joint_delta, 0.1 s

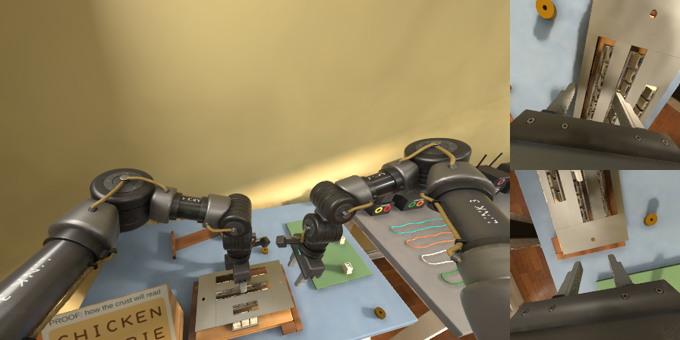R joints 99 38 -116 133 -58 -8 -90, 385 -193 107, 0 21 -98, 100 0 0, 47. L joints 91 -6 -110 95 -70 0 101, 430 -28 63, -1 0 -100, -100 -1 1, 70. Torso joints 807. Base. Camera 138 -18 665, 83 -16 -54, -19 -98 0

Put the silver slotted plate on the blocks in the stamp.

R476484496489508476500533 L550510493544527529489502 B500500500
